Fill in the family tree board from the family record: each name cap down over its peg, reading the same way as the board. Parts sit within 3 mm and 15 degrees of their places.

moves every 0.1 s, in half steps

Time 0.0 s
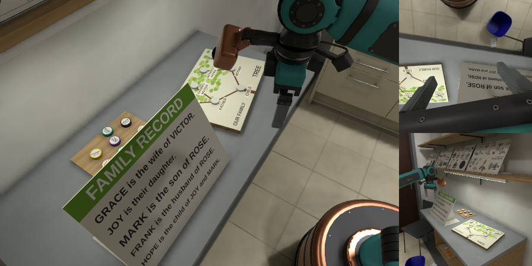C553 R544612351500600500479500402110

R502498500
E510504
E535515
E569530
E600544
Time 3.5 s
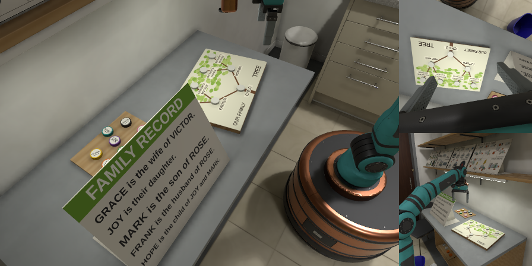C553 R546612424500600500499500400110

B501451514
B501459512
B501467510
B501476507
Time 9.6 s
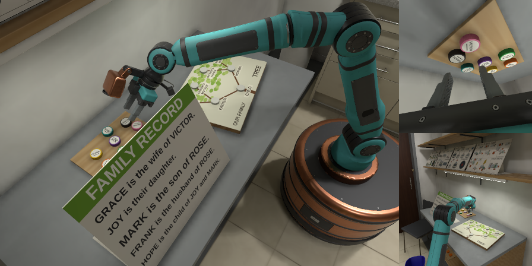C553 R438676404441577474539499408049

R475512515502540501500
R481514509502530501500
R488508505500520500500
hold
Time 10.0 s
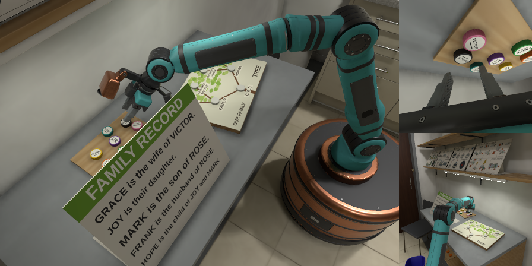C553 R435678405438577485523500403049

hold
hold
hold
R493516497
R483532495
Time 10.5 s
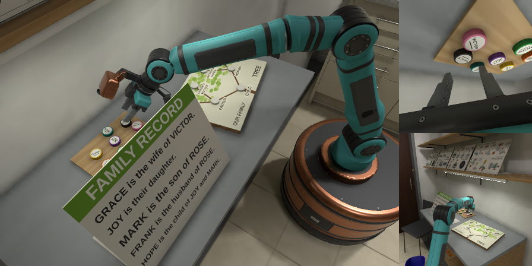C553 R434679405437577485522500403049

R483544495
R490544498
R498532499
R503522499
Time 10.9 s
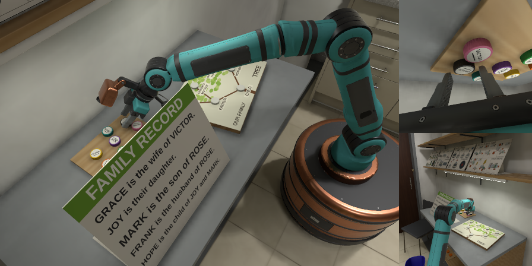C553 R432686405437577485522500403049

hold
hold
R502498501
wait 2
R502498501502500501460
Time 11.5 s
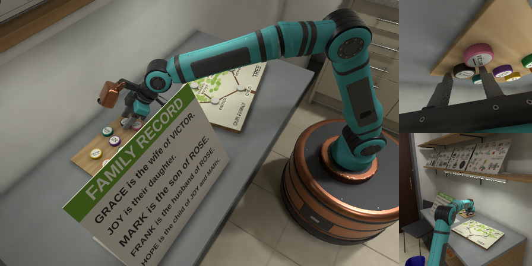C553 R432688404437577485522500403049

R502498501502500501460
R502496501500500500462
hold
R502488501
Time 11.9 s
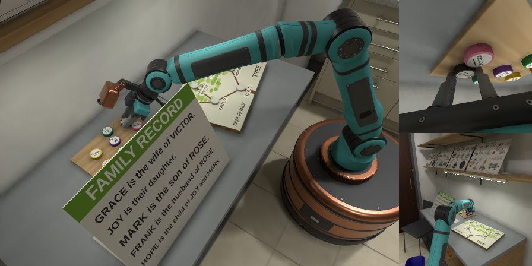C553 R432688405437577486522500403037

R502472501
R509452506500498500500
R517436516500494500500
R537434537500492500500
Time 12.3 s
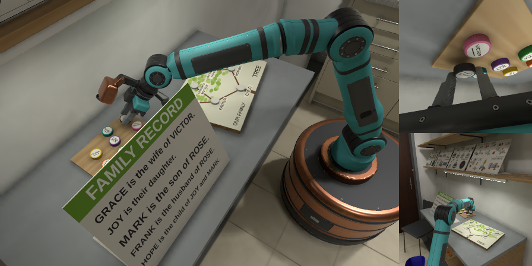C553 R433682405438577485523500403037

R556438563500490500500
R573450582500490500500
R584460595500490500500
R590472600500490500500
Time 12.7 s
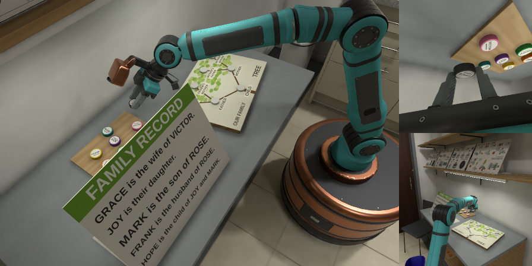C553 R443673417438577481529500404037

R591480600500490500500
R592486602500490500500
R592488600501490498500
R593492601501490498500
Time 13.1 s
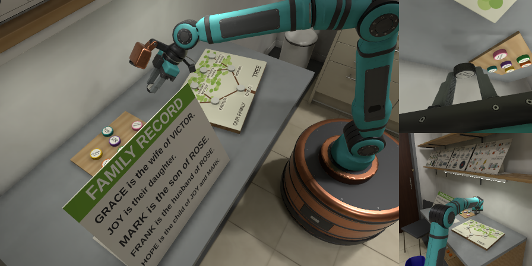C553 R457671433439576478534500406037

R593492600501490498500
R591494602500490500500
R591496601500490500500
R592498602500490500500
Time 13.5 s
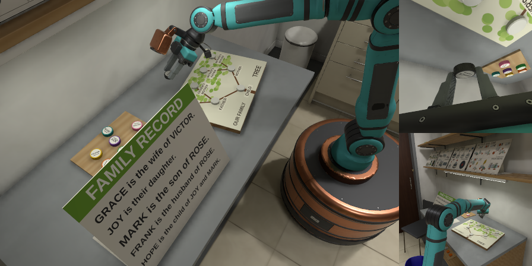C553 R472670449441576474540500408037

R592498602501490498500
R592498600501490498500
R592502599501490498500
R592502599500490500500
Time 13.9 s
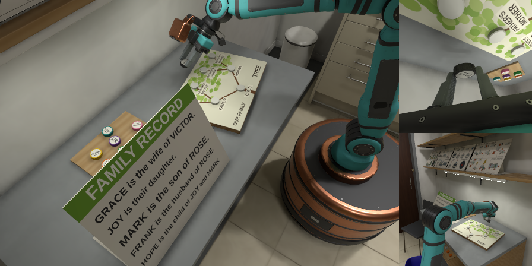C553 R486670466442576471545500411037

R592506601501490498500
R592508601501490498500
R593512599501490498500
R586520591501490498500
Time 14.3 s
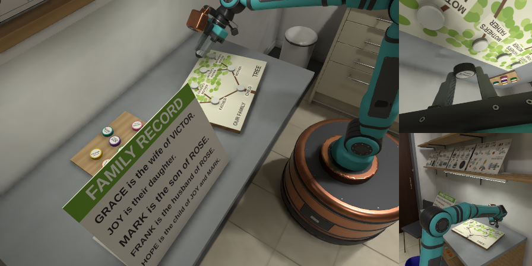C553 R501672482444576468550500413037

R573526578501490498500
R553530558501490498500
R535528536500490500500
R518520519500490500500
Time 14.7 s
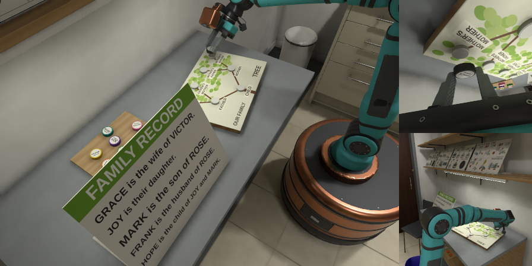C553 R511677494446576465555500416037

R509512505500494500500
hold
hold
hold
R501506499
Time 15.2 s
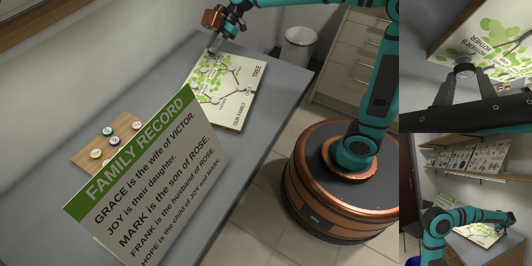C553 R512678495447576463557500418037

R501516496
R501522496
R501520496
R501516499
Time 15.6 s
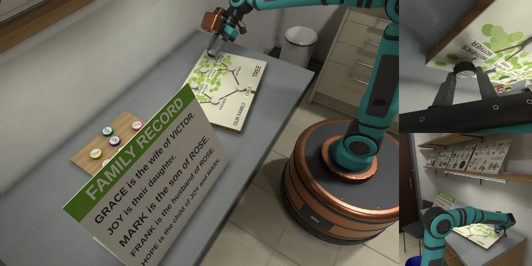C553 R512682494447576463557500418037

R501514499
R501514499
R501512499
hold
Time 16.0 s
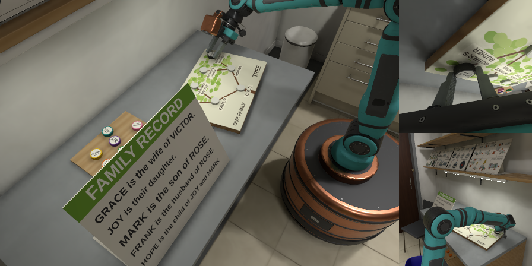C553 R512684494447576463557500418037

hold
R501502499500500500512
hold
hold
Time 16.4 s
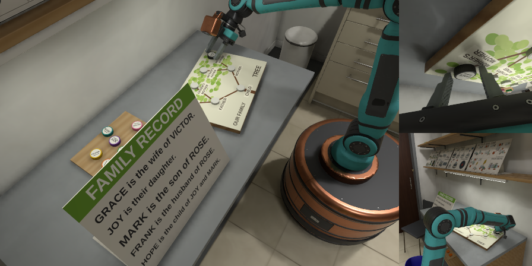C553 R512685494447576463557500418049

hold
R504494499
R504478499
R501458496
R491440483500496500500
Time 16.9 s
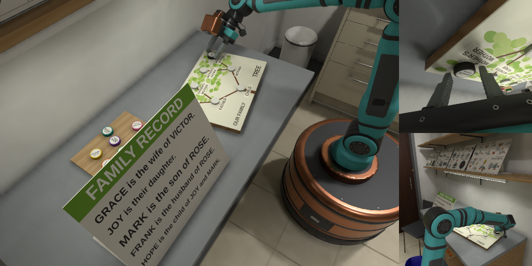C553 R512683494447576463557500418049

R477434466501492501500
R457442438500488500500
R439452414500488500500
R428464394500488500500
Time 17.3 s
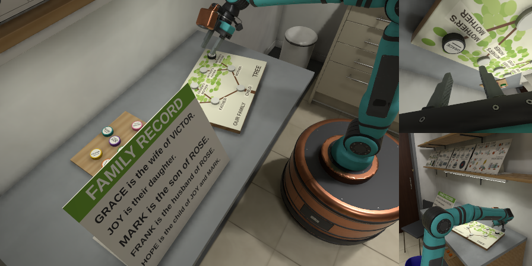C553 R506674487449577461561500421049

R422472387500488500500
R421480383500488500500
R418486383498488501500
R419490383498488501500
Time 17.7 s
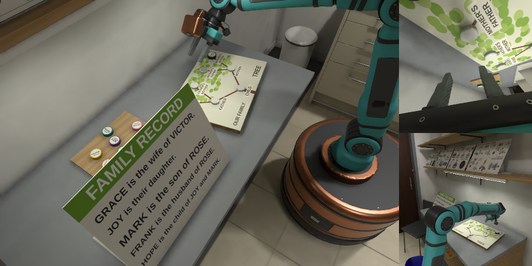C553 R493670469452577458566500425049

R419490383500488503500
R419492383500488503500
R419496381498488501500
R417496382498488501500
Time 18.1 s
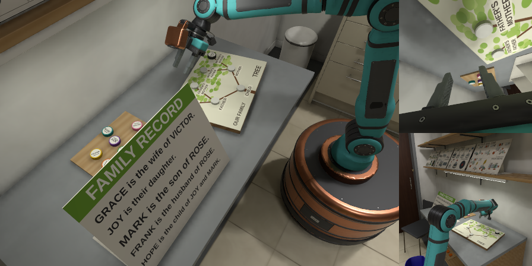C553 R480669450455577455571500429049

R419500383500488500500
R419500383500488500500
R420502383498488501500
R418506384498488501500
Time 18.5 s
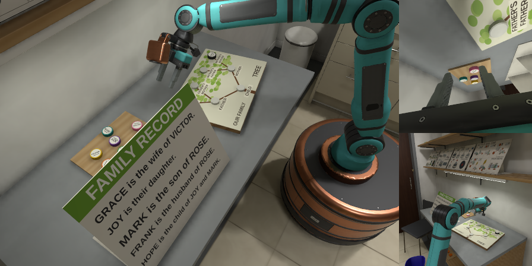C553 R466670431458577452575500434049

R419508385499488503500
R420514385499488503500
R422520388499488503500
R433528402498488501500
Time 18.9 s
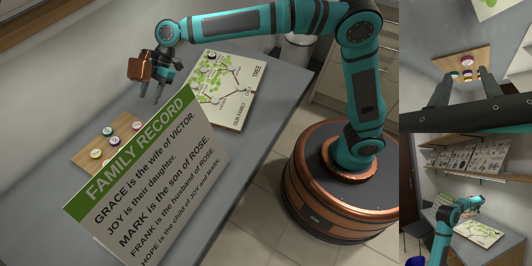C553 R453672413461577449580500440049

R446532420500488500500
R466530446500488500500
R480522468498488501500
R492514484
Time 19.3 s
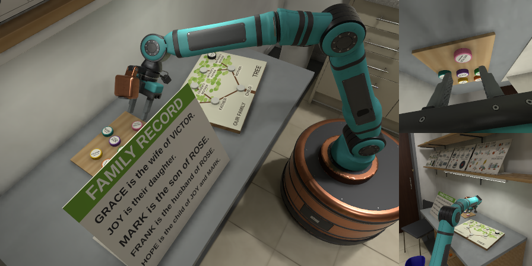C553 R445678402465577447584500445049

hold
hold
hold
hold
R497514493
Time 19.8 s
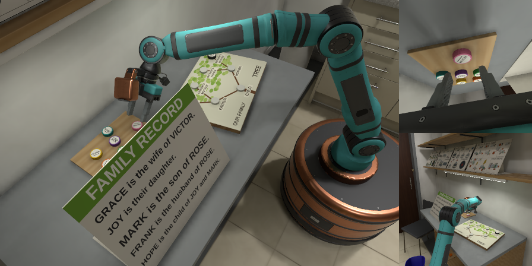C553 R445679401466576445585500447049

R492530486
R492542486502500499500
R496542491
R501532497
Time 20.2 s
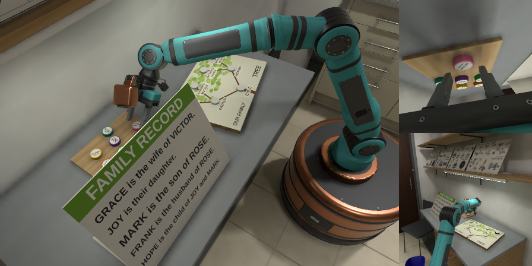C553 R443684399466577446585500447049

R502522499
R502512499
hold
hold
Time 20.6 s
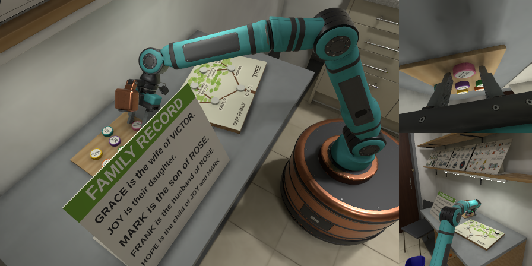C553 R443688399466577446585500447049

hold
R503496501500500500460
R503496501500500500460
R503496501500500500463
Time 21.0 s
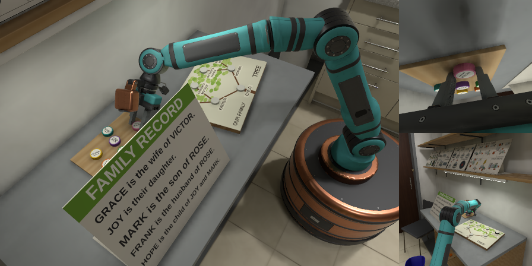C553 R443688399466577446585500447037

R502498499
R502496499
R502482499
R503464501501502502500
R508444508501516502500
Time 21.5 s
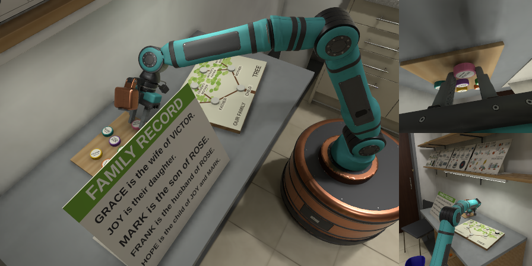C553 R443685399466577446584500446037

R514434518500532500500
R525438532500544500500
R534448545500550500500
R543460553501552502500
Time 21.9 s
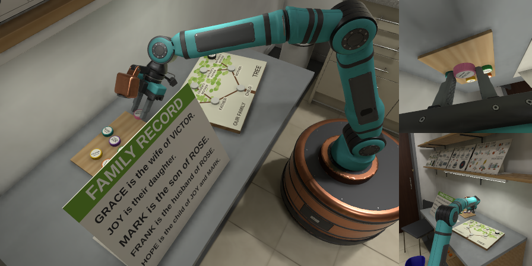C553 R447676404454577455570499428037

R548468559501552502500
R550476562501552502500
R550482563501552501500
R550486563500552500500
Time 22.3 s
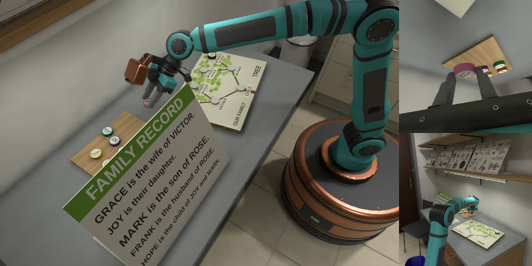C553 R455672414443577470546500411037

R552486563500552500500
R553488563502552501500
R553490564502554501500
R553492564503554499500
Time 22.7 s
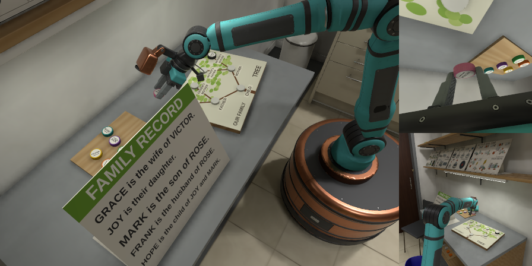C553 R463671425437576488518500402037

R554494565503552499500
R553496565503552499500
R555496564502552500500
R554496564500552500500
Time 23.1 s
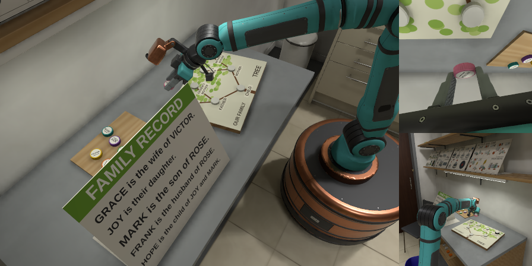C553 R471671435436577507489500401037

R554496565500552500500
R553498565502552500500
R554500565502554500500
R555498566502554500500
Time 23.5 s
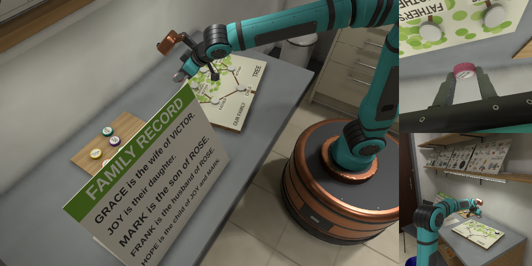C553 R480670446440576525461499408037

R556500564502554498500
R556502565501552498500
R556502565502552499500
R556504565502554499500
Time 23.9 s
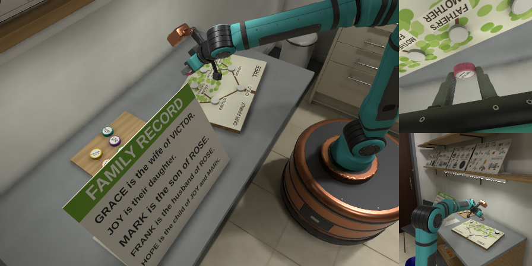C553 R489671456450577541436499423037

R557506563502554499500
R556510562502554499500
R556512561502552499500
R554520562502552499500
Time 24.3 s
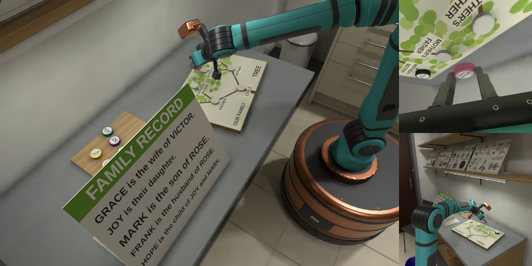C553 R497673466464577553417499445037

R551526556501552499500
R537530543501544498500
R524526525501534498500
R512516510501520498500
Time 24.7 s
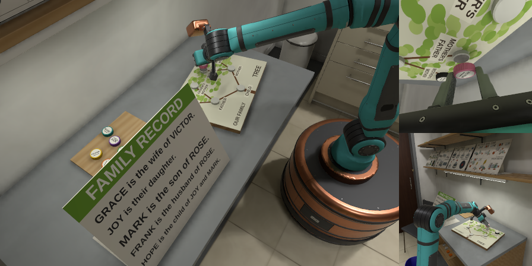C553 R503678473478576560406499466037

hold
hold
R503498499
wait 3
R502506501
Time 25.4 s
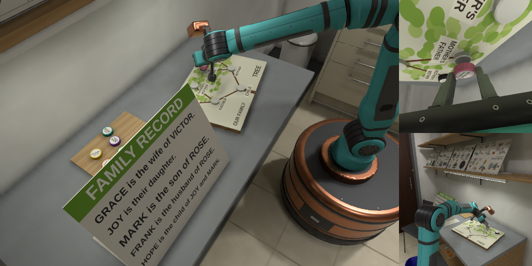C553 R503679473480576561405500468037

R502516501
R502522501
R503520499
R503516499
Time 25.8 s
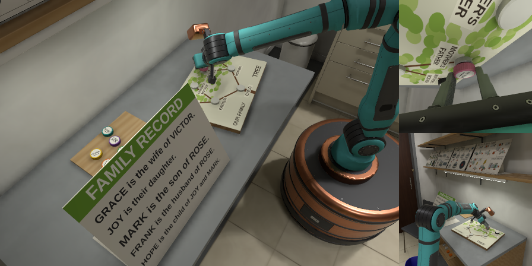C553 R503682473480576561405500468037

R503514499
R502514501
R502512501
R502508501
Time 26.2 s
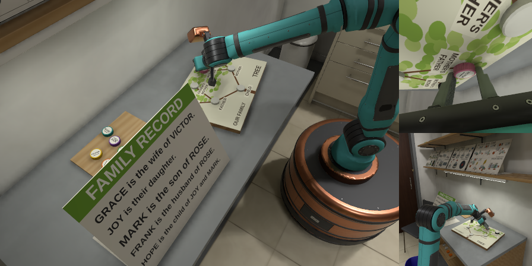C553 R503684473479576561405500468037

R503502499
hold
hold
R503502499500502500512
hold
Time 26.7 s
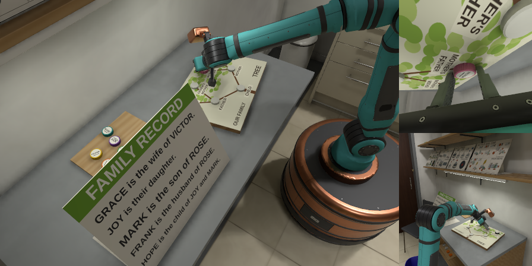C553 R503685473480576561405500469049

hold
hold
R502486501
R502468501500498500500
